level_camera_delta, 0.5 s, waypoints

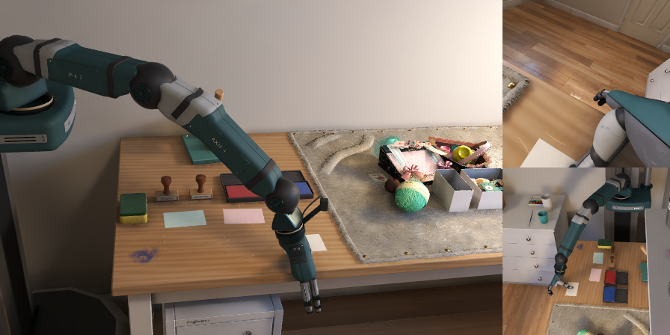R 179 826 978, 25 82 51, 15 49 -86, 96, tips 16 -37 105, 21 130 107, 4 130 108. Camera 1543, 3 49 87, 100 -5 0

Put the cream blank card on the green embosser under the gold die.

R469501453500508500500t498501501m500499501
